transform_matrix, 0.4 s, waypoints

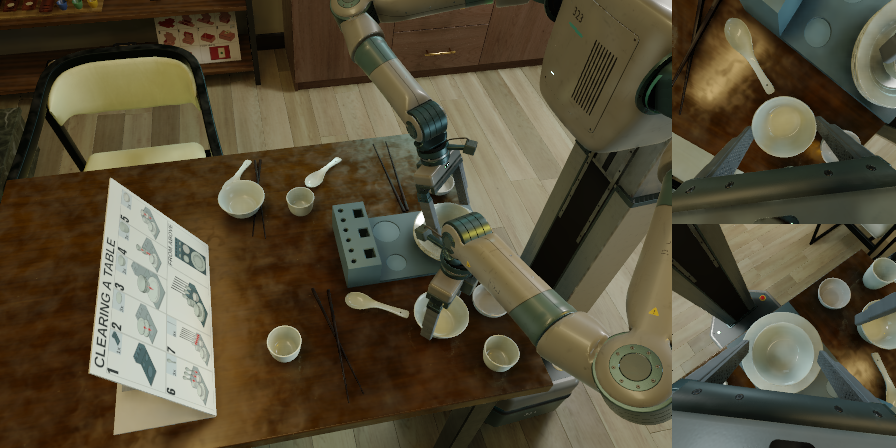R 322 5 86, -26 31 -91, 77 64 0, 127. L 429 221 58, 0 0 -100, -77 -64 0, 115. Base. Camera 809 712 1039, -18 -61 -77, -97 26 2
right matrix: -0.583 0.769 -0.263 0.322 0.702 0.640 0.313 0.005 0.408 -0.002 -0.913 0.086; gripper: 0.127
left matrix: 0.640 -0.768 -0.001 0.429 -0.768 -0.640 -0.002 0.221 0.001 0.002 -1.000 0.058; gripper: 0.115
base: 0.000 0.000 0.000

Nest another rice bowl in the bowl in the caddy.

right matrix: -0.645 0.732 -0.221 0.374 0.684 0.682 0.259 -0.020 0.340 0.016 -0.940 0.135
left matrix: 0.574 -0.819 0.000 0.409 -0.819 -0.574 0.003 0.180 -0.003 -0.002 -1.000 0.122; gripper: 0.102
